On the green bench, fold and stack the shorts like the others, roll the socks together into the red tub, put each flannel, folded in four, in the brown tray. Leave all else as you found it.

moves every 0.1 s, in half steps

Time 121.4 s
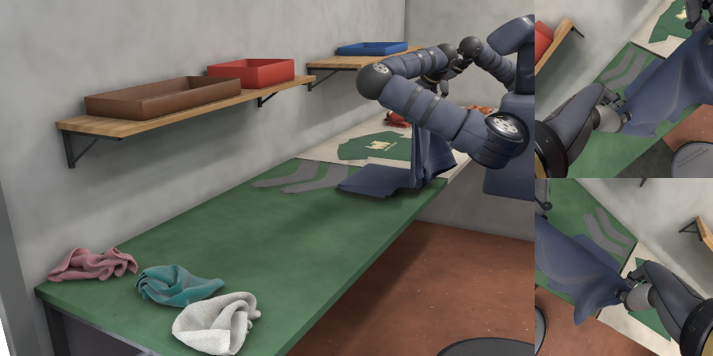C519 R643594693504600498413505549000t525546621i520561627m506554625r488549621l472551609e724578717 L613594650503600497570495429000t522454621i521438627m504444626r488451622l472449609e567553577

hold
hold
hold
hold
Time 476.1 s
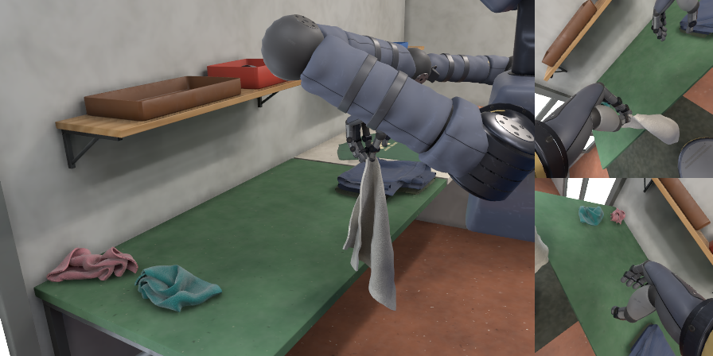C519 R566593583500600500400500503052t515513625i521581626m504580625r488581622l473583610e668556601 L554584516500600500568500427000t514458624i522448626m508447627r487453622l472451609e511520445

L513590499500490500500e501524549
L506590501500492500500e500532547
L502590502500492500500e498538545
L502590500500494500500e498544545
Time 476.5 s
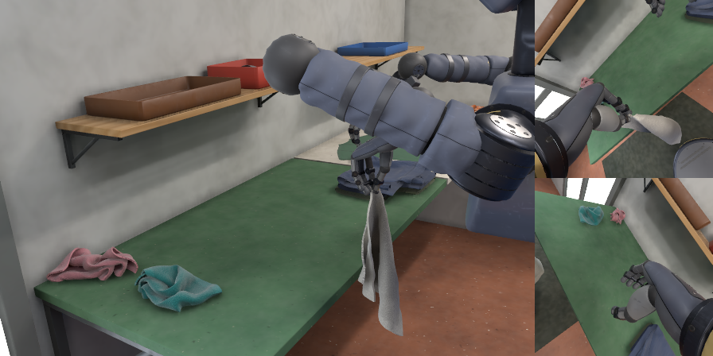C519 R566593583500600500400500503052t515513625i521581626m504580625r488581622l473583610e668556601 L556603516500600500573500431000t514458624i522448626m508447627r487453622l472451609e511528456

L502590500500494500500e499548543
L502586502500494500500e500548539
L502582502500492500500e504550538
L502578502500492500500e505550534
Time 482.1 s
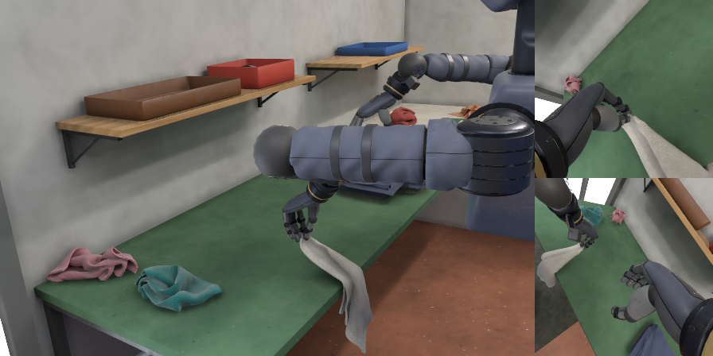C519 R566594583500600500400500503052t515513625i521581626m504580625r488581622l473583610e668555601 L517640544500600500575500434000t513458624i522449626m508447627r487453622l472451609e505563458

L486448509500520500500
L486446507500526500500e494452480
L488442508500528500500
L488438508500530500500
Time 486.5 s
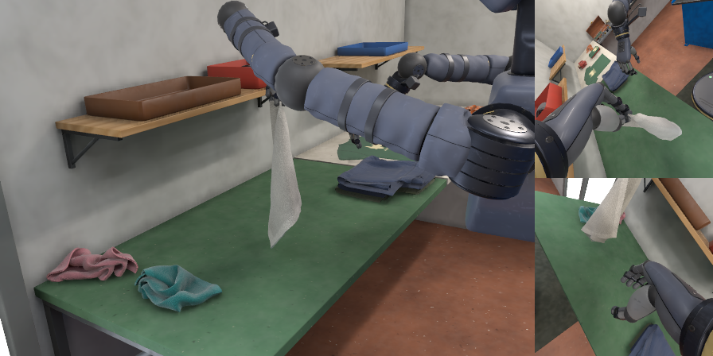C519 R566594583500600500400500503052t515513625i521581626m504580625r488581622l473583610e668555601 L505556552500600501425501433000t514457624i522449626m508448626r487453622l472451609e515537472

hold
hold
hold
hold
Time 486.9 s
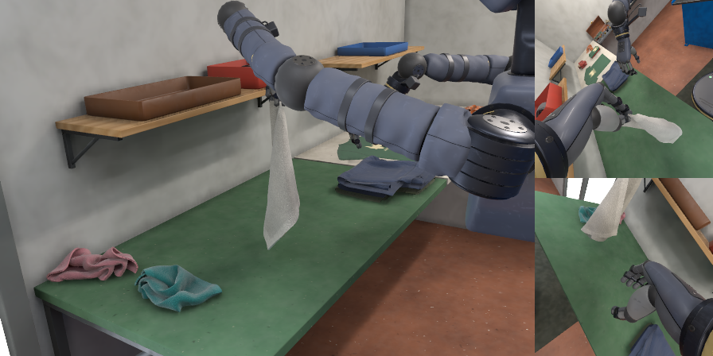C519 R566594583500600500400500503052t515513625i521581626m504580625r488581622l473583610e668555601 L505556552500600501425501433000t514457624i522449626m508448626r487453622l472451609e515537472

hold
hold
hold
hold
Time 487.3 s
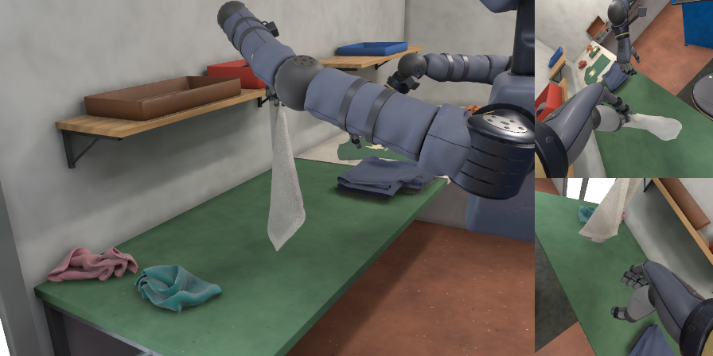C519 R566594583500600500400500503052t515513625i521581626m504580625r488581622l473583610e668555601 L505556552500600501425501433000t514457624i522449626m508448626r487453622l472451609e515537472

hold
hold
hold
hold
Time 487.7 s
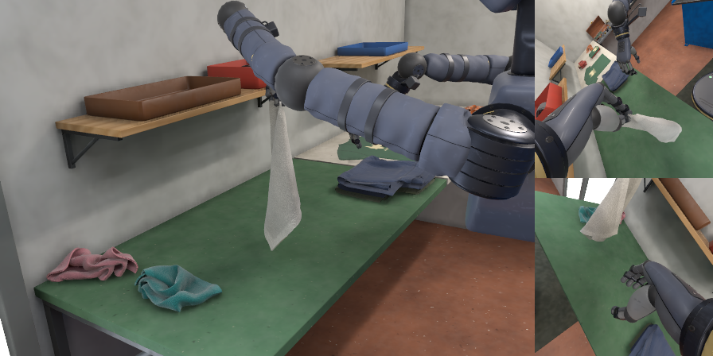C519 R566594583500600500400500503052t515513625i521581626m504580625r488581622l473583610e668555601 L505556552500600501425501433000t514457624i522449626m508448626r487453622l472451609e515537472

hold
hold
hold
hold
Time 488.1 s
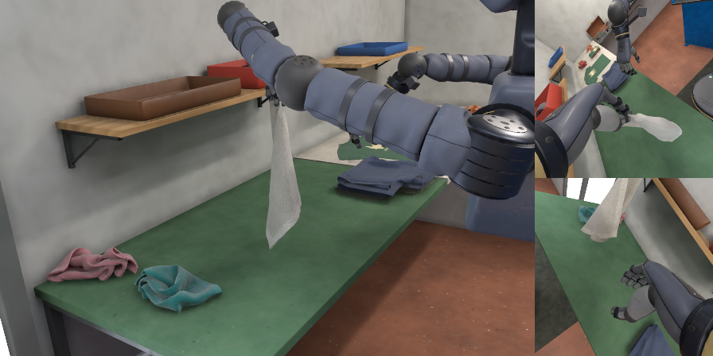C519 R566594583500600500400500503052t515513625i521581626m504580625r488581622l473583610e668555601 L505556552500600501425501433000t514457624i522449626m508448626r487453622l472451609e515537472

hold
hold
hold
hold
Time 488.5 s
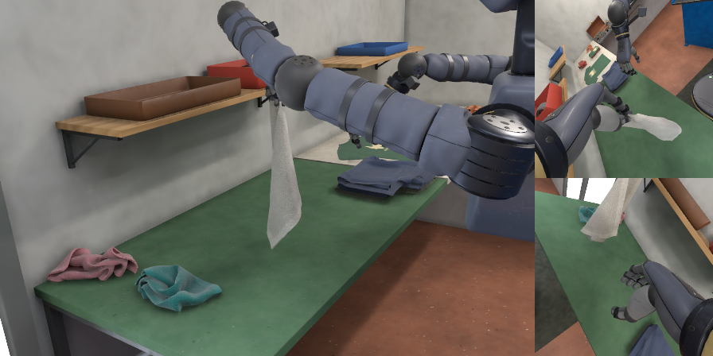C519 R566594583500600500400500503052t515513625i521581626m504580625r488581622l473583610e668555601 L505556552500600501425501433000t514457624i522449626m508448626r487453622l472451609e515537472

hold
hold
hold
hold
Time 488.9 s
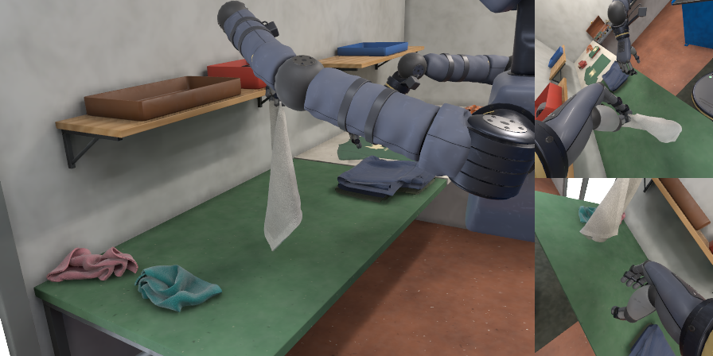C519 R566594583500600500400500503052t515513625i521581626m504580625r488581622l473583610e668555601 L505556552500600501425501433000t514457624i522449626m508448626r487453622l472451609e515537472

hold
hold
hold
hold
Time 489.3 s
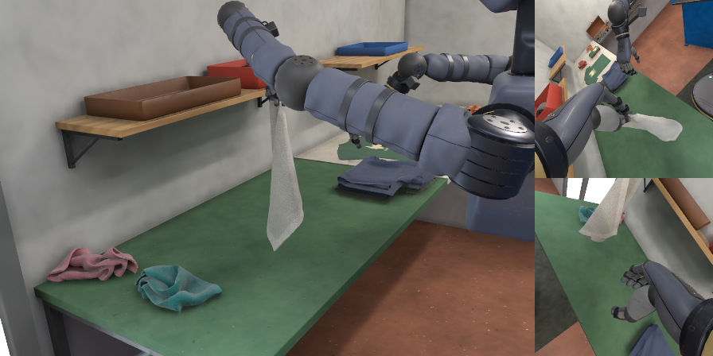C519 R566594583500600500400500503052t515513625i521581626m504580625r488581622l473583610e668555601 L505556552500600501425501433000t514457624i522449626m508448626r487453622l472451609e515537472

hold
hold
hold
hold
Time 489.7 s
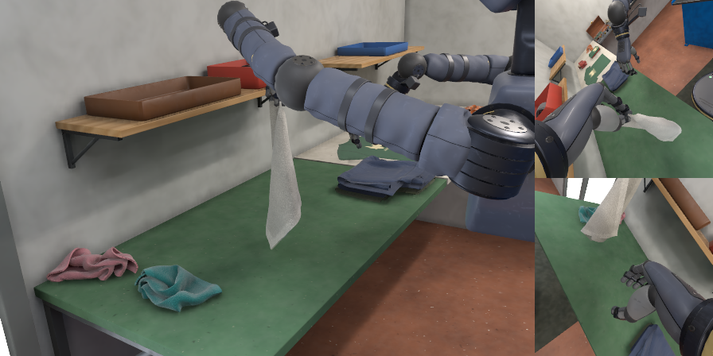C519 R566594583500600500400500503052t515513625i521581626m504580625r488581622l473583610e668555601 L505556552500600501425501433000t514457624i522449626m508448626r487453622l472451609e515537472

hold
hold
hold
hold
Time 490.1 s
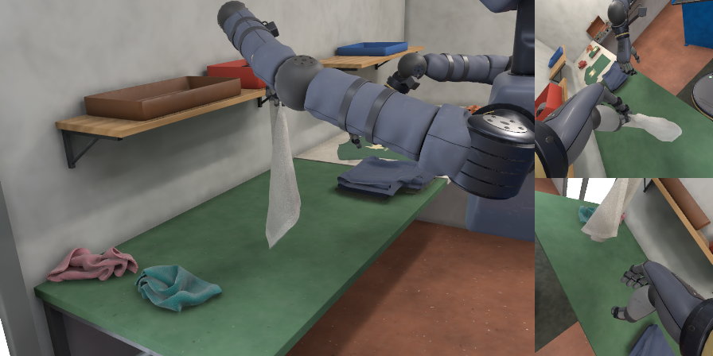C519 R566594583500600500400500503052t515513625i521581626m504580625r488581622l473583610e668555601 L505556552500600501425501433000t514457624i522449626m508448626r487453622l472451609e515537472

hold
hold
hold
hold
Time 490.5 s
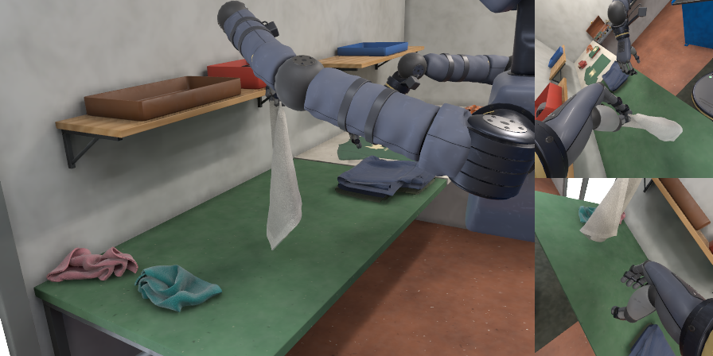C519 R566594583500600500400500503052t515513625i521581626m504580625r488581622l473583610e668555601 L505556552500600501425501433000t514457624i522449626m508448626r487453622l472451609e515537472

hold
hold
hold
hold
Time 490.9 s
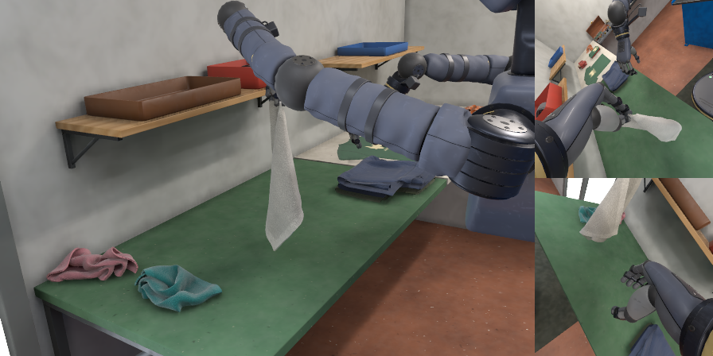C519 R566594583500600500400500503052t515513625i521581626m504580625r488581622l473583610e668555601 L505556552500600501425501433000t514457624i522449626m508448626r487453622l472451609e515537472

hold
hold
R506504512i500499500r500499500 L512504511500498500500
R511508525500502500500t500501500l500499500 L522506521500496500500
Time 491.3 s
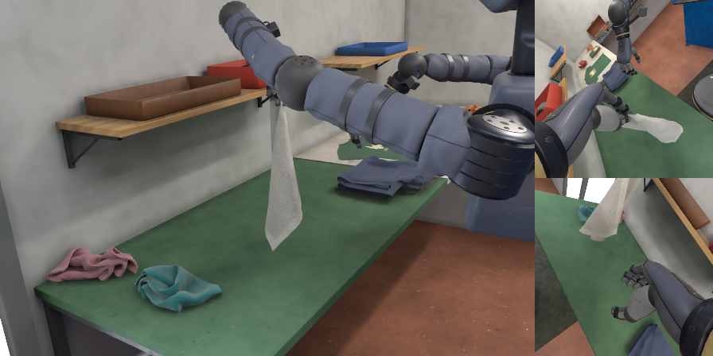C519 R567594585500600500400500504052t515513625i521580626m504580625r488581622l473583610e668555601 L506556553500600501426501433000t514457624i522449626m508448626r487453622l472451609e516537472

R513510534500504500500m500499500 L528510529500494500500e513490513
R514510536500504500500r500498500l500498500 L530510531500492502500
R514510540500504500500t500506500i500497500m500498500 L531510534500492502500
R516510540500504500500t500502500i500498500r500498500 L533512536500492500500
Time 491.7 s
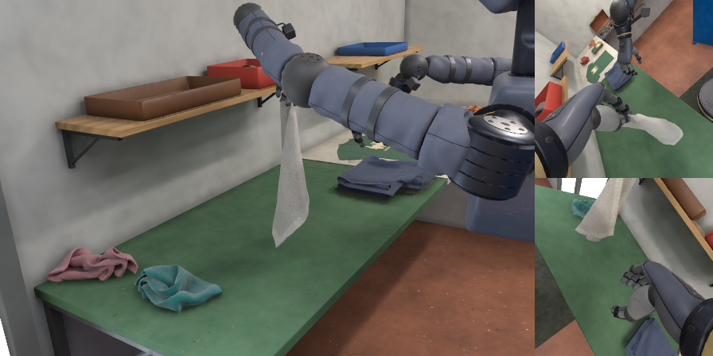C519 R570596593500600500400500507047t515516625i521579626m504579625r488579622l473581610e672557600 L513558560500600500430500429000t514457624i522449626m508447626r487453622l472451609e518536475

R517512545500504500500t500506499i500496499m500498499 L534512538500492498500
R518514547500504500500t500501500i500499500m500499500r500499500l500499500 L538512541500492500500
R518514549500506500500t500499500r500499500 L539512544500490500500
R518512547t500499500r500498500l500498500 L540512542500490500500
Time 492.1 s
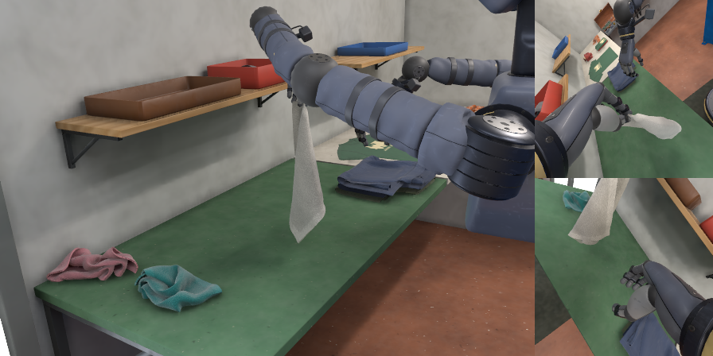C519 R573598603500600499401500510044t515518624i521577625m504577625r488578622l473580609e676559598 L521560570500600500435500424000t514457624i522449626m508447626r487453622l472451609e523537481

R517512545502504500500t500499500i500499500m500499500 L536512539500492500500
R515512542502504500500t500501500i500499500 L534512538500492502500
R514512540500504500500t500505500i500497500m500498500l500499500 L531512536500492500500
R514510536500504500500t500501500i500499500m500499500r500499500 L530510531502492500500
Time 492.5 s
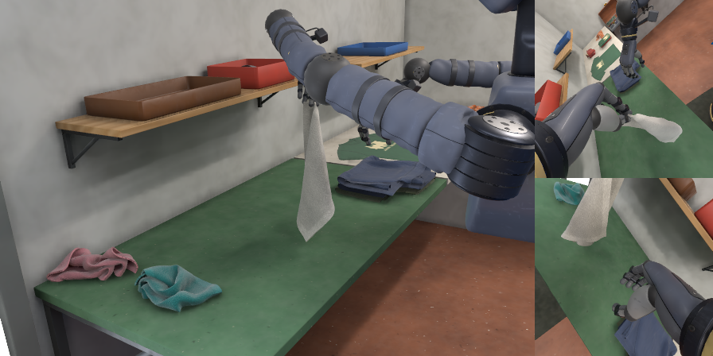C519 R577600612500600500401500513040t515520624i521575625m504576625r488577622l472579609e679560597 L528562578500600499439500420000t514457624i522449626m508447626r487453622l472451609e529538488

R513508534500504500500m500499500 L526508528502494500500
R510508529500504500500 L523508524500494500500
R507506516 L515504514
R503504505
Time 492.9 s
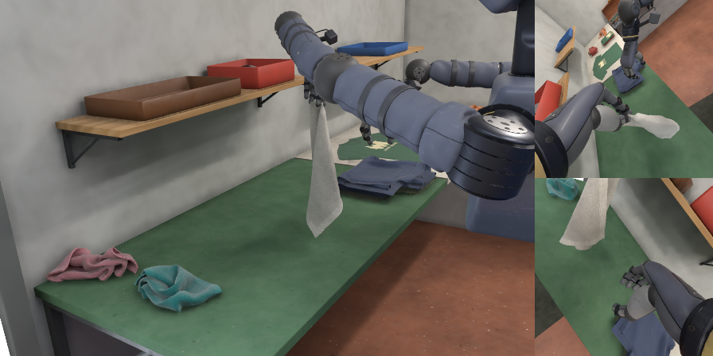C519 R579601617500600500401500515041t515519624i521575625m504576625r488576622l472578609e680560596 L532563582500600499442500418000t514457624i522449626m508447626r487453622l472451609e534538491

L498502498
hold
hold
L499512496e492492492
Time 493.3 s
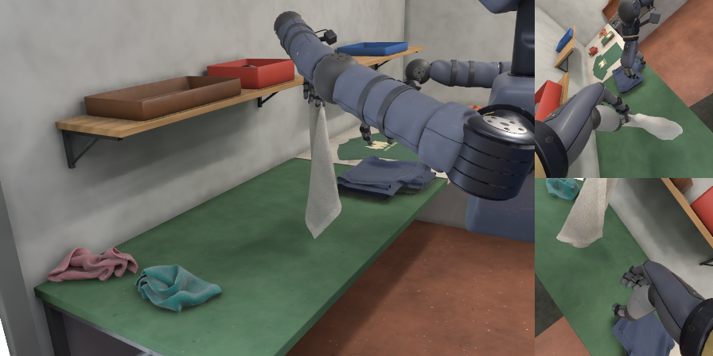C519 R579601617500600500401500515041t515519624i521575625m504576625r488576622l472578609e680560596 L531564582500600500442500418000t514457624i522449626m508447626r487453622l472451609e534538491

L498530491
L492542488
L489546485
L489546485
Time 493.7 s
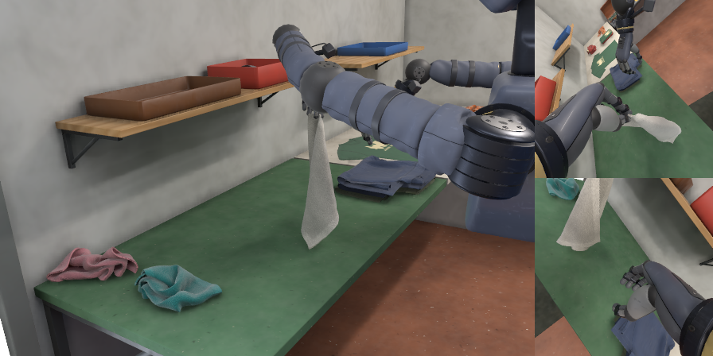C519 R578601617500600500401500515041t515519624i521575625m504576625r488576622l472578609e680560596 L530572580500600500442500418000t514457624i522449626m508447626r487453622l472451609e527541487

L491546486502500500500
L491546484
L489546483
L488546481e477512476
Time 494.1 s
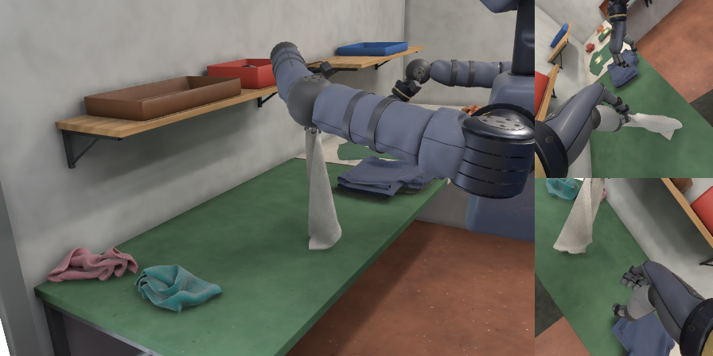C519 R579601617500600500401500515041t515519624i521575625m504576625r488576622l472578609e680560596 L528582577500600500442500419000t514457624i522449626m508447626r487453622l472451609e520547482

L486548479
L484548478
L481550477
L477552474
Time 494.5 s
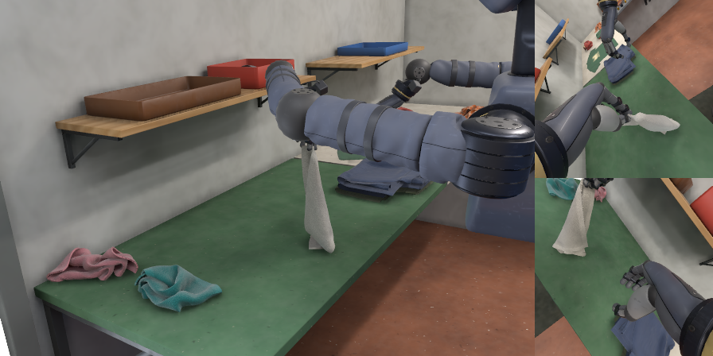C519 R579601617500600500401500515041t515519624i521575625m504576625r488576622l472578609e680560596 L524592572500600500442500418000t514457624i522449626m508447626r487453622l472451609e515551476

L477552472
L476554472
L472554469e480518471
L471554467
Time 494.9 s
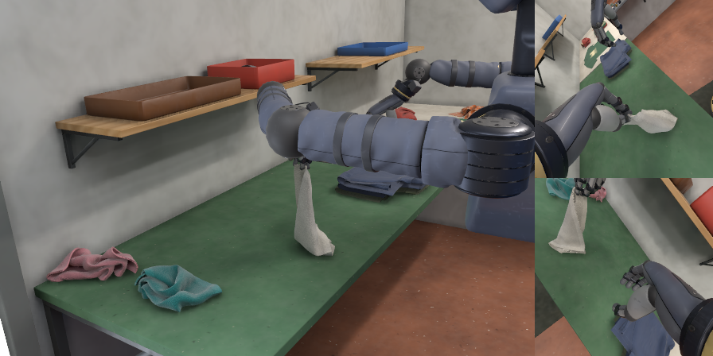C519 R579601617500600500401500515041t515519624i521575625m504576625r488576622l472578609e680560596 L518603566500600500442500418000t514457624i522449626m508447626r487453622l472451609e510557470

L469554466
L467554466
L465554464
L466554462
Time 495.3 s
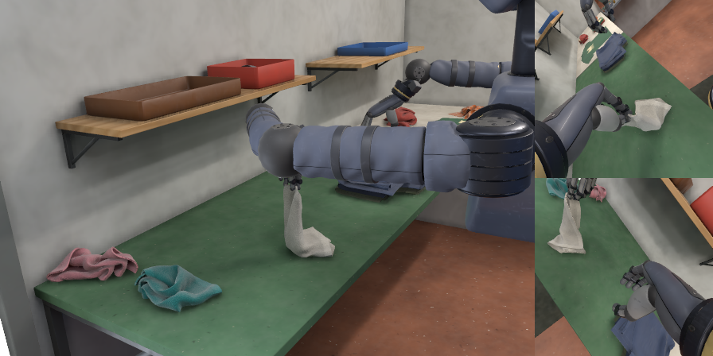C519 R579601617500600500401500515041t515519624i521575625m504576625r488576622l472578609e680560596 L511614558500600500442500419000t514457624i522449626m508447626r487453622l472451609e507564463

L466554462
L465554464e490518473
L465552464
L464550461
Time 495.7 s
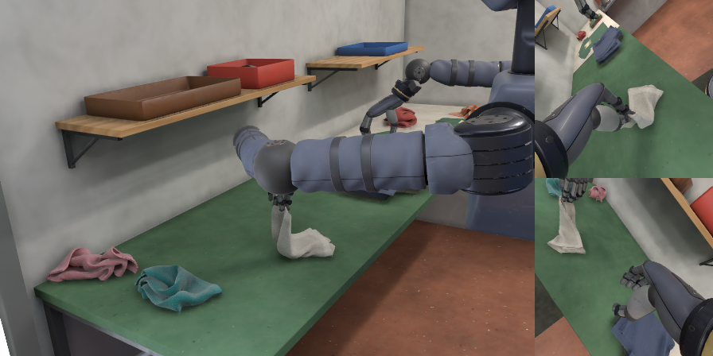C519 R579601617500600500401500515041t515519624i521575625m504576625r488576622l472578609e680559596 L504625550500600501442500418000t514457624i522449626m508447626r487453622l472451609e505570456

L466552462
L464548461
L466548462
L465546464
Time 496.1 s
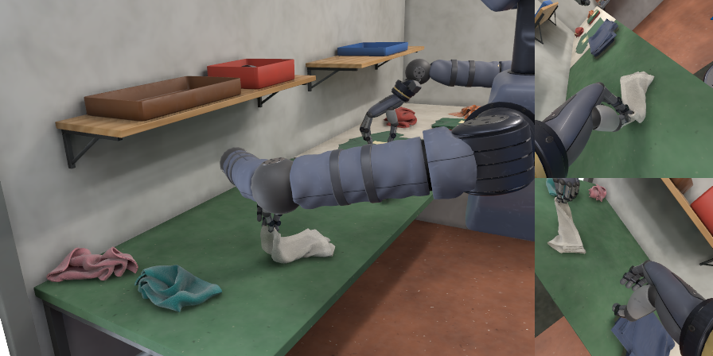C519 R579601617500600500401500515041t515519624i521575625m504576625r488576622l472578609e680559596 L496635542500600500442500419000t514457624i522449626m508447626r487453622l472451609e504576451

L465542464
L465540464e494506482
L467538464e497508479
L465534464e499512479
